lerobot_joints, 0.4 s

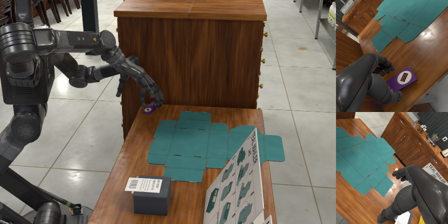R joints -8 124 19 126 92 -51 55, 410 -293 303, -1 0 -100, 100 0 -1, 96, tips 15 -12 123, 21 106 124, 4 106 125, -13 107 122, -28 104 102. L joints 27 31 -23 102 39 -75 0, 502 201 26, 0 0 -100, -88 47 0, 56, tips 16 -11 124, 21 -81 126, 4 -82 125, -13 -82 121, -28 -89 109. Torso joints 297. Base. Camera 357 -1772 929, 10 90 -43, 99 -12 0
{"right_j1.pos": -7.6, "right_j2.pos": 124.4, "right_j3.pos": 19.3, "right_j4.pos": 126.1, "right_j5.pos": 91.7, "right_j6.pos": -50.9, "right_j7.pos": 55.2, "right_grip.pos": 100, "right_thumb_x.pos": 14.9, "right_thumb_y.pos": -12.0, "right_thumb_z.pos": 123.1, "right_index_x.pos": 21.1, "right_index_y.pos": 105.6, "right_index_z.pos": 124.2, "right_middle_x.pos": 3.9, "right_middle_y.pos": 106.3, "right_middle_z.pos": 125.3, "right_ring_x.pos": -12.6, "right_ring_y.pos": 106.7, "right_ring_z.pos": 121.6, "right_little_x.pos": -28.2, "right_little_y.pos": 104.4, "right_little_z.pos": 102.2, "left_j1.pos": 26.7, "left_j2.pos": 30.8, "left_j3.pos": -22.5, "left_j4.pos": 102.4, "left_j5.pos": 39.3, "left_j6.pos": -74.8, "left_j7.pos": -0.3, "left_grip.pos": 58, "left_thumb_x.pos": 15.5, "left_thumb_y.pos": -11.2, "left_thumb_z.pos": 124.4, "left_index_x.pos": 21.2, "left_index_y.pos": -81.2, "left_index_z.pos": 125.6, "left_middle_x.pos": 4.0, "left_middle_y.pos": -82.4, "left_middle_z.pos": 125.2, "left_ring_x.pos": -12.8, "left_ring_y.pos": -82.0, "left_ring_z.pos": 121.4, "left_little_x.pos": -28.0, "left_little_y.pos": -89.2, "left_little_z.pos": 108.7, "t1.pos": 297.4, "forward.pos": 0.0, "left.pos": 0.0, "turn_left.pos": 0.0}

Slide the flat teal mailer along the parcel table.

{"right_j1.pos": -7.6, "right_j2.pos": 124.5, "right_j3.pos": 19.4, "right_j4.pos": 126.2, "right_j5.pos": 91.7, "right_j6.pos": -50.9, "right_j7.pos": 55.2, "right_grip.pos": 100, "right_thumb_x.pos": 14.9, "right_thumb_y.pos": -12.0, "right_thumb_z.pos": 123.1, "right_index_x.pos": 21.1, "right_index_y.pos": 105.6, "right_index_z.pos": 124.3, "right_middle_x.pos": 3.9, "right_middle_y.pos": 106.3, "right_middle_z.pos": 125.3, "right_ring_x.pos": -12.6, "right_ring_y.pos": 106.7, "right_ring_z.pos": 121.6, "right_little_x.pos": -28.2, "right_little_y.pos": 104.3, "right_little_z.pos": 102.2, "left_j1.pos": 28.8, "left_j2.pos": 31.2, "left_j3.pos": -21.8, "left_j4.pos": 104.4, "left_j5.pos": 40.4, "left_j6.pos": -78.2, "left_j7.pos": 1.4, "left_grip.pos": 58, "left_thumb_x.pos": 15.5, "left_thumb_y.pos": -11.4, "left_thumb_z.pos": 124.4, "left_index_x.pos": 21.2, "left_index_y.pos": -82.2, "left_index_z.pos": 125.6, "left_middle_x.pos": 4.0, "left_middle_y.pos": -81.8, "left_middle_z.pos": 125.6, "left_ring_x.pos": -12.8, "left_ring_y.pos": -82.1, "left_ring_z.pos": 121.4, "left_little_x.pos": -28.0, "left_little_y.pos": -85.2, "left_little_z.pos": 108.7, "t1.pos": 297.4, "forward.pos": 0.0, "left.pos": 0.0, "turn_left.pos": 0.0}
